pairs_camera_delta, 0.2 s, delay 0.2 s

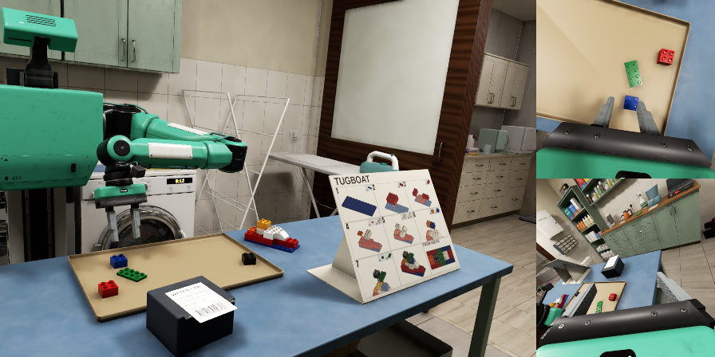R -560 21 694, 87 41 -29, -47 45 -76, 110. L -347 138 951, 15 99 -6, -76 7 -64, 42. Base. Camera 431, 8 -98 -20

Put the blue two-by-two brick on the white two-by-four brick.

R: position x=+0 y=+0 z=+0 rotation rx=-0.1 ry=+0.0 rz=+0.0 | L: position x=-16 y=+17 z=-7 rotation rx=-0.5 ry=+0.8 rz=+0.2 | base forward=+0 left=+0 turn_left=+0.0
